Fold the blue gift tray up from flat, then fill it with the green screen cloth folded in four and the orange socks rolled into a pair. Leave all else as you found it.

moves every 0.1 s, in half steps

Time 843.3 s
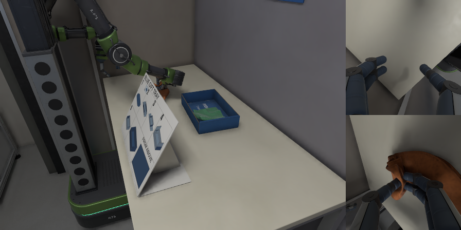C532 R473647575462574555542567438001t500489646i512508646m488507647e437571501 L400628595534593515441534426066t500542646i512459646m488459647e315553562

R500500498490500492500t500519490i500488495m500487494
R501500496479500485500t500508495i500498498m500498498
R501500496472500480500t500490498i500513500m500514500
R501500496470500479500t500481499i500521500m500520500
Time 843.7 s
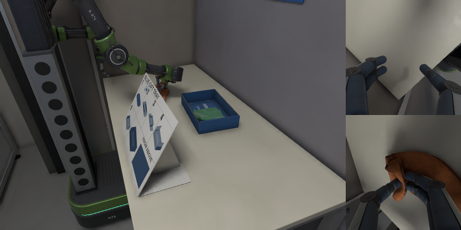C532 R474648575467582547546557432010t500486645i512514646m488513646e433573500 L400628595534593515441534426066t500542646i512459646m488459647e315553562

R500500498468500477500t500478500i500522500m500523500
R498502498466500476500t500486500i500513500m500514500
R500500498466500476500t500495500
R501500496466500476500
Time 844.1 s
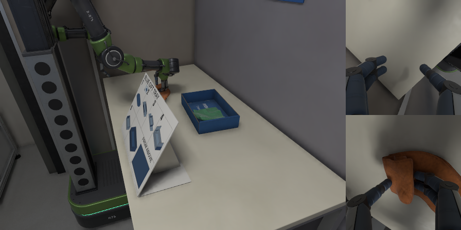C532 R474648574477591533552540424044t500468645i512529646m488529646e428574499 L399628595534593515441534426066t500542646i512459646m488459647e315553562

R503498497468500477500i500502501
R503498495468500477500i500501501
R501500494470500479500
R501500496472500480500
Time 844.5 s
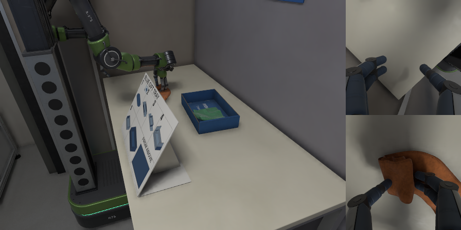C532 R475649573489598515556518419045t500469645i512531647m488530646e425575499 L399628595534593515441534426066t500542646i512459646m488459647e315553562

R503502497475500482500
R503502495479500485500
R503502495484500488500
R504500493488500491500
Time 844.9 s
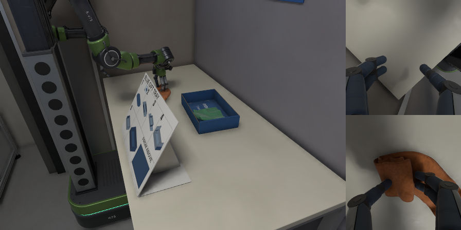C532 R475649572497600503556504418045t500468645i512531647m488530646e424575500 L399628595534593515441534426066t500542646i512459646m488459647e315553562

R504500493
R504500493
R504500493
R504500493t500501501
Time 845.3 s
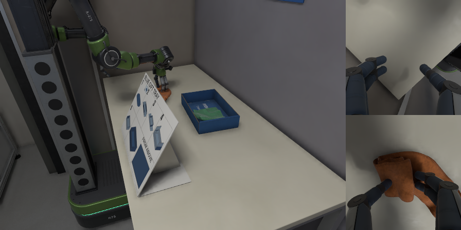C532 R476649571499600501557501418045t500468645i512531647m488530646e423575500 L399628595534593515441534426066t500542646i512459646m488459647e315553562

R501494494498500498500
R501488496
R498476500495500497500
R497466503493500494500
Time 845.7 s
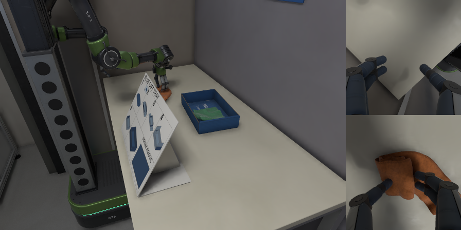C532 R476647570500600500557500418044t500469646i512531647m488530646e423575500 L399628595534593515441534426066t500542646i512459646m488459647e315553562

R491460512489500494500
R483458521490500492500t500500499
R474470535488500491500
R465484548486500491500
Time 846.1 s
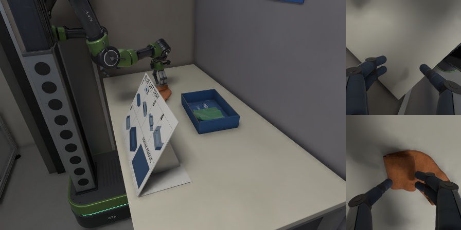C532 R474641574504600494556492418044t500469645i512531647m488530646e422575501 L399628595534593515441534426066t500542646i512459646m488459647e315553562

R460500555488500491500
R460510555488500491500
R466514544
R477514532
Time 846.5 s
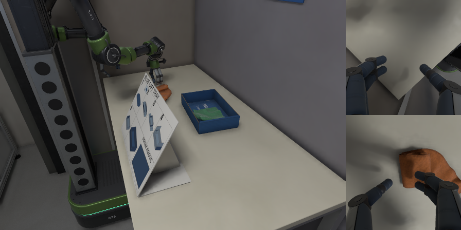C532 R469643582509599487556484419044t500469645i512531647m488530646e422574506 L399628595534593515441534426066t500542646i512459646m488459647e315553562

R486508517
hold
hold
R498500500
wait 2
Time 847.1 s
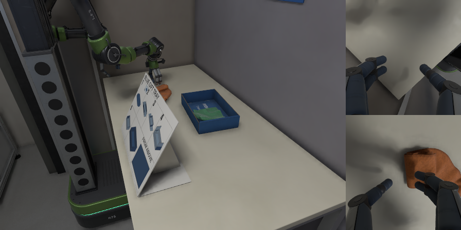C532 R467644584509599487556484419044t500469645i512531647m488530646e422574507 L399628595534593515441534426066t500542646i512459646m488459647e315553562

R501500496
R503502495
R508504490
R512506484498500500500
R514510481
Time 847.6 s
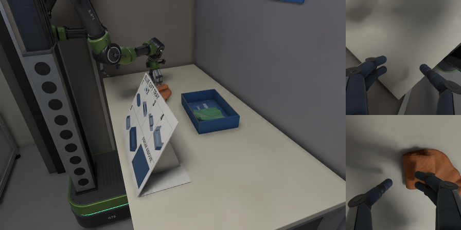C532 R468644583509599487556484419044t500469645i512531647m488530646e422574507 L399628595534593515441534426066t500542646i512459646m488459647e315553562

R514512481497500497500
R512516482
R509518486
R507522487
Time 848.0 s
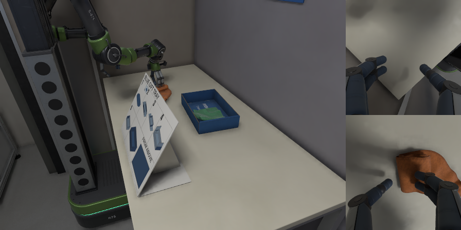C532 R471647580510598485556482419044t500469645i512531647m488530646e423574507 L399628595534593515441534426066t500542646i512459646m488459647e315553562

R506524491
R504520493
R503514495
R501508496498500500500
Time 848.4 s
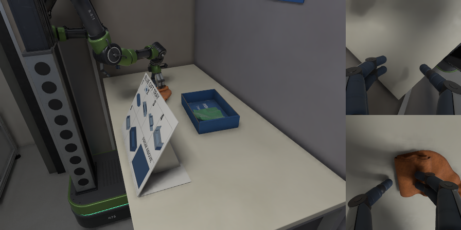C532 R471650579510598485556482419044t500469645i512530647m488530646e423574507 L399628595534593515441534426066t500542646i512459646m488459647e315553562

hold
hold
hold
Ri500499500
Rt500504501i500495500m500496501
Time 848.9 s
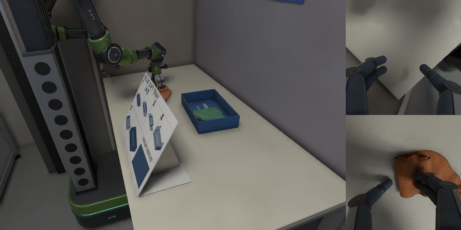C532 R471650579510598484556481419044t500469645i512530647m488530646e423574507 L399628595534593515441534426066t500542646i512459646m488459647e315553562

R500500498
R501500496498500498500t500505500i500495500m500495500
R503502495497500497500t500506500i500495500m500494500
R504502493495500495500t500506500i500494500m500494500
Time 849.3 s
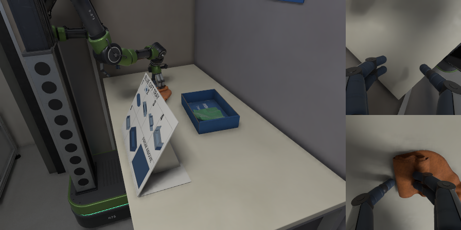C532 R472650578511598484556480419034t500475646i512526647m488526647e423574507 L399628595534593515441534426066t500542646i512459646m488459647e315553562

R504502493493500494500t500506500m500494500
R504500493493500494500t500506500i500494500m500494500
R504500493491500494500t500506500i500494500m500494500
R504500493489500494500t500506500i500494500m500494500
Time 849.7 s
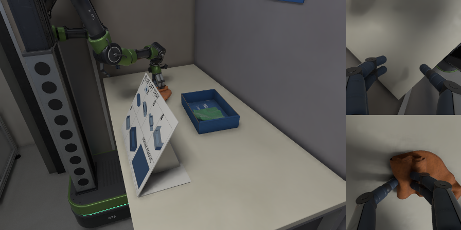C532 R472650577513597480555476420023t500481646i512521647m488521647e423573507 L399628595534593515441534426066t500542646i512459646m488459647e315553562

R503500495488500491500t500506500i500494500m500494500
R503500495486500489500t500506500i500494500m500494500
R503502495484500488500t500506499i500494499m500493499
R503502495483500486500t500506499i500493499m500493499
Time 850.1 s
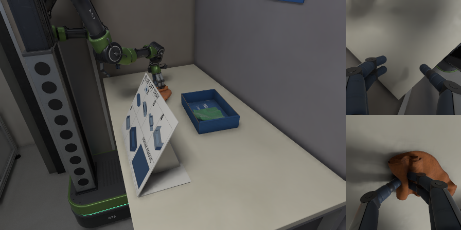C532 R473650576519594473553467422010t500488646i512515647m488515647e423573509 L399628595534593515441534426066t500542646i512459646m488459647e315553562

R503502495479500485500t500506499i500493499m500493499
R501502494479500485500t500502499m500493499
R501502496484500488500t500501499i500493499m500493499
Ri500493499m500492499
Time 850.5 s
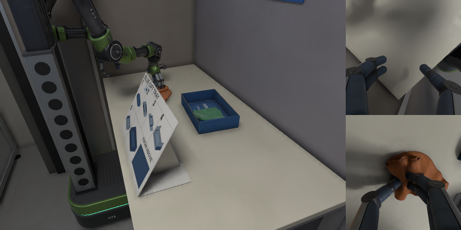C532 R474650575525589463550455426007t500488646i512512648m488512648e424572512 L399628595534593515441534426066t500542646i512459646m488459647e315553562

Ri500493499m500492499
Rt500502500i500492499m500497499
Rt500502499i500494498m500497498
Rt500508497i500492496m500490496
R500502498t500515494i500487494m500485494
Rt500519491i500483492m500481492
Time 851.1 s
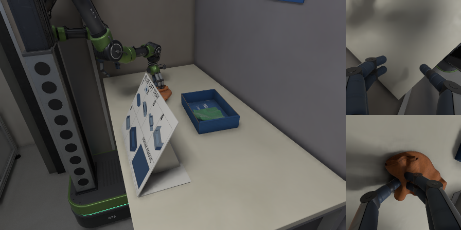C532 R474650575527588461550453427005t500488646i512510648m488510648e423572513 L399628595534593515441534426066t500542646i512459646m488459647e315553562

hold
R500500498500500500500
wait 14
R497500503
R496496507
R494492517503500503500
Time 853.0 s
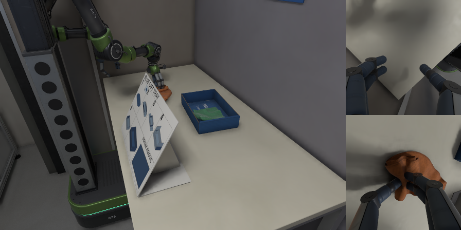C532 R474650576527588461550453427004t500488645i512510648m488510648e424572513 L399628595534593515441534426066t500542646i512459646m488459647e315553562

R494490527505500505500
R494490536509500506500
R494492540509500506500
R494496540509500506500
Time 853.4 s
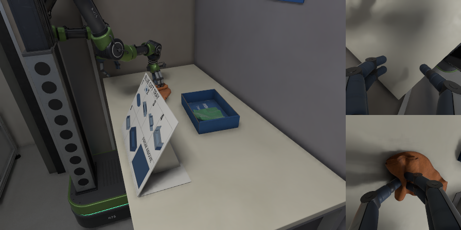C532 R473649580524590464551456426004t500488645i512510648m488510648e425571516 L399628595534593515441534426066t500542646i512459646m488459647e315553562

R494498540509500506500
R493498541509500506500
R493496541509500506500
R493496541509500506500
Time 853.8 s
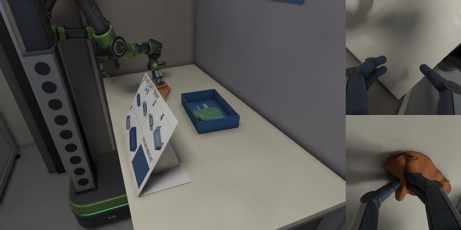C532 R472649586522592467552461424004t500488645i512510648m488510648e427569520 L399628595534593515441534426066t500542646i512459646m488459647e315553562

R493496541509500506500
R494498540509500506500
R494498540509500506500
R493498531507500504500
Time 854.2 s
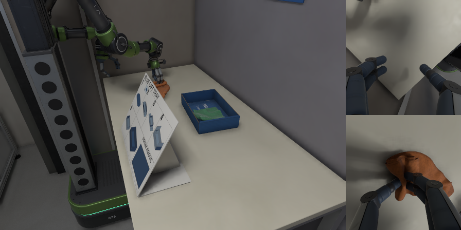C532 R471648594518594472553466422004t500488645i512510648m488510648e428567524 L399628595534593515441534426066t500542646i512459646m488459647e315553562

R495498523505500503500
hold
hold
hold
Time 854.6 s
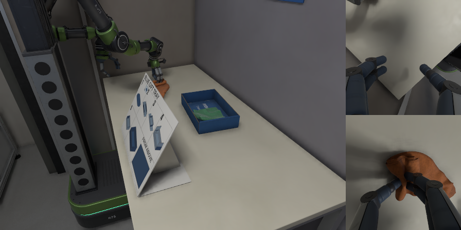C532 R470648597517595474554469422004t500488645i512510648m488510648e429566526 L399628595534593515441534426066t500542646i512459646m488459647e315553562

hold
R499496496504502501500
R499492494507504504500
R501486488514510509500
R504480482520516512500
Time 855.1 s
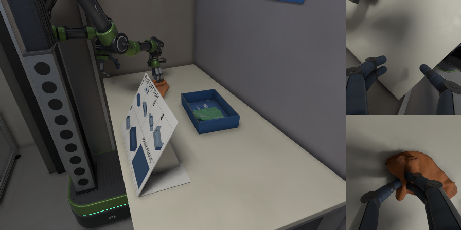C532 R470648596515596477553472420004t500488645i512510648m488510648e429567523 L399628595534593515441534426066t500542646i512459646m488459647e315553562

R504476480523520515500
R505476478525520516500
R505474478528520514500
R505476477528522512500
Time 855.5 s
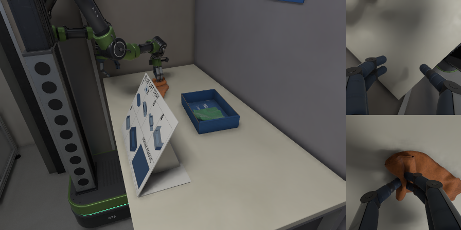C532 R471644593504599490544489411004t500488645i512509648m488509648e427570515 L400628595534593515441534426066t500542646i512459646m488459647e315553562

R504480474530522513500
R504484470530524513500
R505486468532524513500
R505488466532524511500
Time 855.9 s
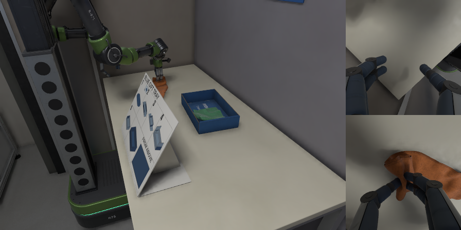C532 R472641590498600504534505406004t500488645i512509647m488509648e424574506 L399628595534593515441534426066t500542646i512459646m488459647e315553562

R507488467533524509500
R505490466533526509500
R507492467533526507500
R505496466533526507500
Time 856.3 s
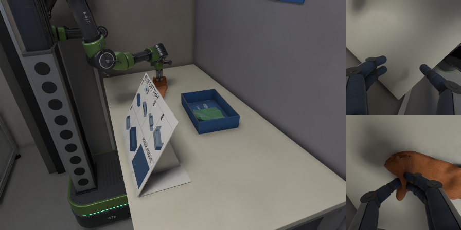C532 R473640585495597524519525405004t500488645i512509647m488509648e418576497 L399628595534593515441534426066t500542646i512459646m488459647e315553562

R505502466532526505500
R503506466532528505500
R503508468532528503500
R503508468532528503500
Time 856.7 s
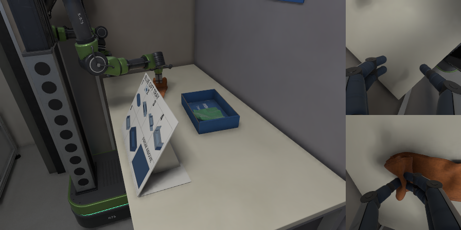C532 R474640581497591541505541409004t500488645i512509647m488509648e411577489 L399628595534593515441534426066t500542646i512459646m488459647e315553562

R503510468531528500500
R502510470531528498500
R500514471527526498500
R500518471525526497500
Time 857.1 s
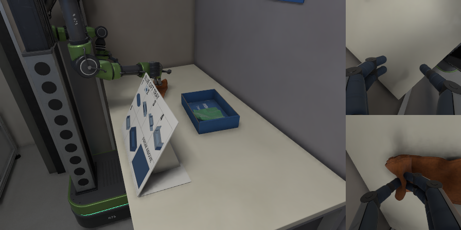C532 R474642576505583555493555417003t500488645i512509647m488509648e404578484 L399628595534593515441534426066t500542646i512459646m488459647e315553562

R502520474523526497500
R501522476523524497500
R500518480519520496500
R501514484515516497500
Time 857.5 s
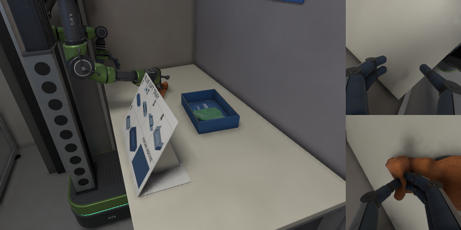C532 R474644573512577563485564425003t500488645i512509647m488509648e400577481 L399628595534593515441534426066t500542646i512459646m488459647e315553562

R500508490
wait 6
R500498502
hold
hold
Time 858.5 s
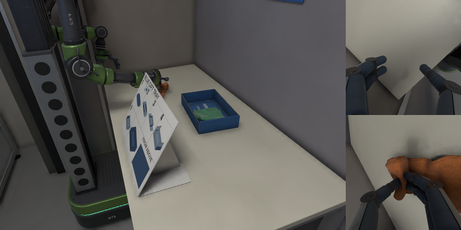C532 R474645572516574565482567428003t500488645i512509647m488509648e399577480 L399628595534593515441534426066t500542646i512459646m488459647e315553562

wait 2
R500498500
R498494498502500498500
R497490495504500499500
R496488491506500499500
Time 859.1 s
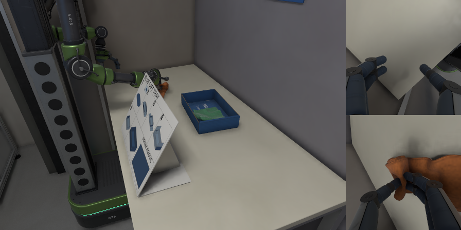C532 R474644572516574566482568428003t500488645i512509647m488509648e398577480 L399628595534593515441534426066t500542646i512459646m488459647e315553562

R496488489506500499500
R495490487
R493494484504500499500
R492496482
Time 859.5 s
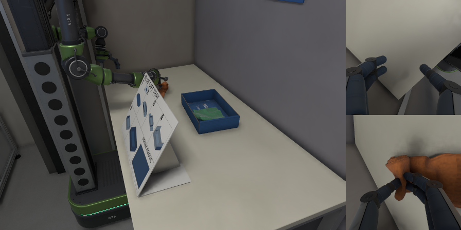C532 R473643570516572568483570430003t500488645i512509647m488509648e396577479 L399628595534593515441534426066t500542646i512459646m488459647e315553562

R492500480504500499500
R494502482
R495508487
R497512493
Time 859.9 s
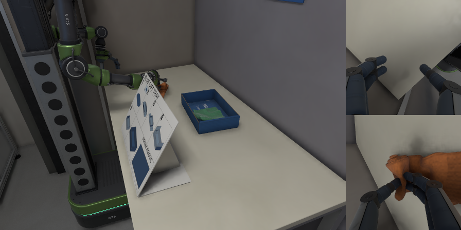C532 R472643567516571569483571431003t500488645i512509647m488509648e394577478 L399628595534593515441534426066t500542646i512459646m488459647e315553562

R498514498
hold
R500506500
hold
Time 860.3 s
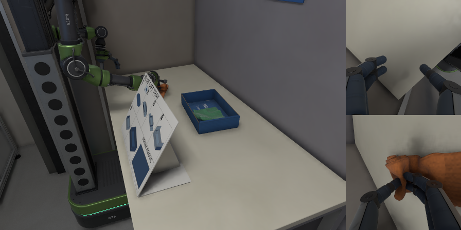C532 R472645567516571569483571431003t500488645i512509647m488509648e395577479 L399628595534593515441534426066t500542646i512459646m488459647e315553562

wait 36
R500498500
R502496502502500498500
R501490506504500499500
R502484511509500498500
R502482517
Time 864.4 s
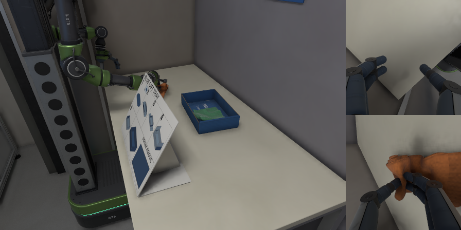C532 R473644568517569570484572433003t500488645i512509647m488509648e395577479 L399628595534593515441534426066t500542646i512459646m488459647e315553562

R504484519507500497500
R506490522504500499500
R507494524
R507498526
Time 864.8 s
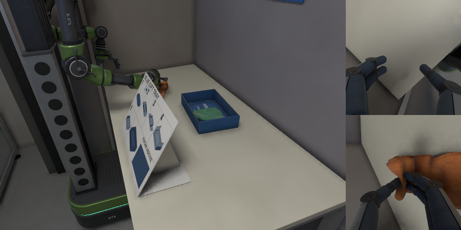C532 R474642572517567572484574435003t500488645i512509647m488509648e397577479 L399628595534593515441534426066t500542646i512459646m488459647e315553562

R507498526
R507500526
R507500524
R506504522
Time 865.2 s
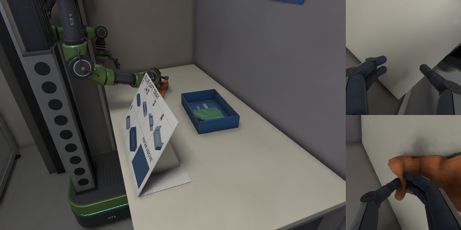C532 R475642576517567572484574435003t500488645i512509647m488509648e399577481 L399628595534593515441534426066t500542646i512459646m488459647e315553562

R505510515498500502500
R502516509496500501500
R502518502493500503500
R497516493494500501500
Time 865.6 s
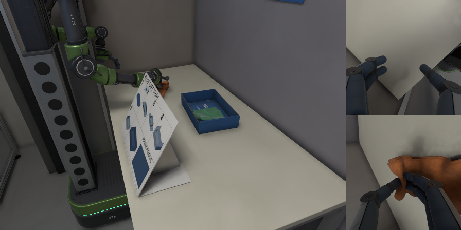C532 R475644577517569570484572433003t500488645i512509647m488509648e401578482 L399628595534593515441534426066t500542646i512459646m488459647e315553562

R495512485493500503500
R492510478494500501500
R493506474494500501500
R493506474494500501500
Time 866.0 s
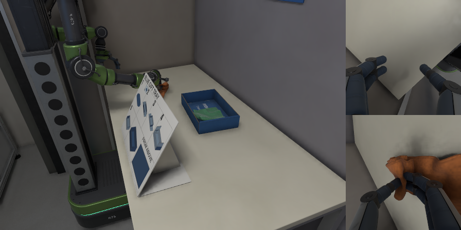C532 R474646574516571568483570431003t500488645i512509647m488509648e400577481 L399628595534593515441534426066t500542646i512459646m488459647e315553562

R493504474491500502500
R493506474491500502500
R493506476491500502500
R494504480
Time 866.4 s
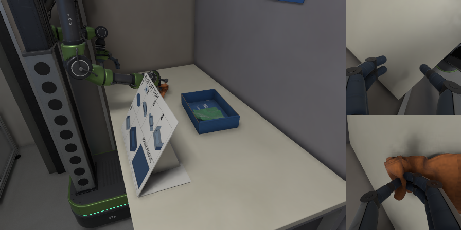C532 R473647570516575565483567427003t500488645i512509647m488509648e398577480 L399628595534593515441534426066t500542646i512459646m488459647e315553562

R495504485496500501500
hold
hold
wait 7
R500498500498500502500t500517492i500486493m500484493
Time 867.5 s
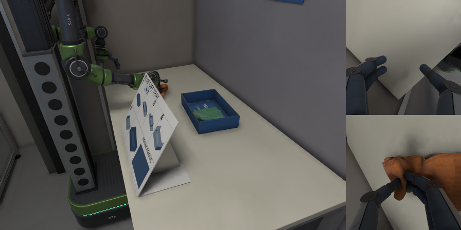C532 R473647569515575564482566427003t500488645i512509647m488509648e397577479 L399628595534593515441534426066t500542646i512459646m488459647e315553562

R500498502494500501500t500507496i500495496m500494496
R500498502487500503500t500492499i500510499m500509498
R498500502476500505500t500484501i500517500m500517499
R498498500468500507500t500483501i500518500m500519499
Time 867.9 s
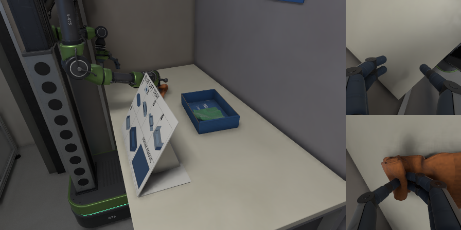C532 R473647569514578561482562424010t500485644i512513646m488512646e397577479 L399628595534593515441534426066t500542646i512459646m488459647e315553562

R500496500461500510500i500512500m500513500
R500496500457500509500t500496500i500505500m500505500
R502496498457502511500
R501498496459502510500
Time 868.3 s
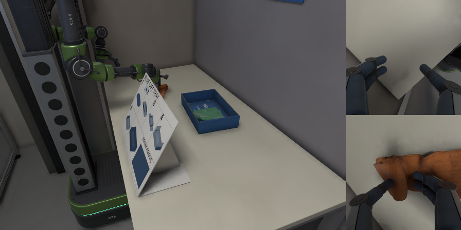C532 R472647568509591541479542412039t500471646i512527647m488527646e399577480 L399628595534593515441534426066t500542646i512459646m488459647e315553562

R501498494461502508500
R500498492468500507500
R500498492472500506500
R499498494474500507500
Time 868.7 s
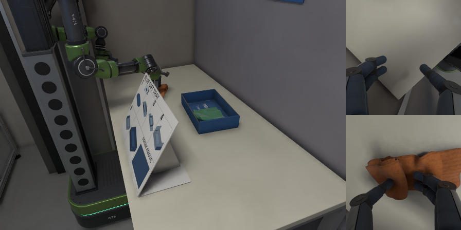C532 R472647567505597524477524406039t500472646i512527647m488527646e402578482 L399628595534593515441534426066t500542646i512459646m488459647e315553562

R497498493476500505500
R499496494478500506500
R500496492481500504500
R499496494483500504500
